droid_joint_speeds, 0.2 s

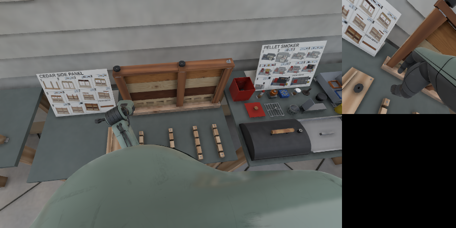R joints -6 4 103 -17 -73 28, 607 18 876, 2 0 -100, 93 -36 2, 25, tips 19 25 149, 19 87 150, 8 52 89, -13 48 80. Torso joints 725. Base. Head -24 60. Camera 91 -27 1688, 46 -20 -87, -40 -92 0

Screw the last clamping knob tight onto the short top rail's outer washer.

[-0.23, -0.02, -0.44, 0.15, 0.48, -0.21, 0.78, 0.000, 0.000, 0.000, 0.000, 0.000, 0.000, 0.000, 0.000, 0.000, 0.000, 0.000, 0.000, 0.000, 0.000, 0.000, 0.00, 0.00, 0.00]
